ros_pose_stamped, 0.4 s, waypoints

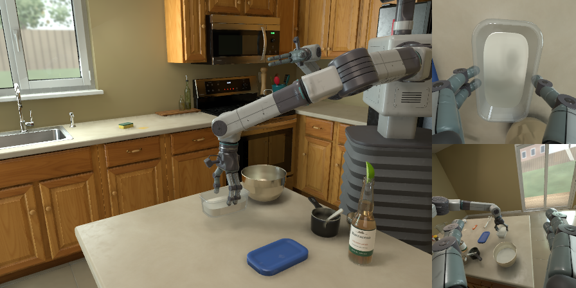R 422 -37 517, 50 86 -8, 85 -50 -17, 126, tips 0 -75 146, 12 74 147, -12 74 147. L 590 460 102, 7 7 -99, 67 -74 0, 81, tips 0 53 145, 12 -46 146, -12 -45 146. Camera 394 1434 553, 21 -94 -27, -98 -22 -2
right_pose: {position: {x: 0.4222, y: -0.0371, z: 0.5171}, orientation: {x: -0.665, y: -0.313, z: -0.556, w: 0.389}}
right_gripper: {position: 0.1261}
right_thumb: {thumb_x: 0.0000, thumb_y: -0.0749, thumb_z: 0.1456}
right_index: {index_x: 0.0115, index_y: 0.0736, index_z: 0.1467}
right_middle: {middle_x: -0.0115, middle_y: 0.0736, middle_z: 0.1467}
left_pose: {position: {x: 0.5900, y: 0.4599, z: 0.1018}, orientation: {x: -0.933, y: -0.357, z: -0.047, w: 0.020}}
left_gripper: {position: 0.0814}
left_thumb: {thumb_x: 0.0000, thumb_y: 0.0530, thumb_z: 0.1452}
left_index: {index_x: 0.0115, index_y: -0.0460, index_z: 0.1462}
left_middle: {middle_x: -0.0115, middle_y: -0.0449, middle_z: 0.1462}

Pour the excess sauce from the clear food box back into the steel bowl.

right_pose: {position: {x: 0.4221, y: -0.0373, z: 0.5171}, orientation: {x: -0.665, y: -0.312, z: -0.556, w: 0.389}}
left_pose: {position: {x: 0.5858, y: 0.4455, z: 0.1254}, orientation: {x: -0.933, y: -0.357, z: -0.047, w: 0.019}}
left_gripper: {position: 0.0664}
left_thumb: {thumb_x: 0.0000, thumb_y: 0.0390, thumb_z: 0.1454}
left_index: {index_x: 0.0115, index_y: -0.0360, index_z: 0.1463}
left_middle: {middle_x: -0.0115, middle_y: -0.0358, middle_z: 0.1464}
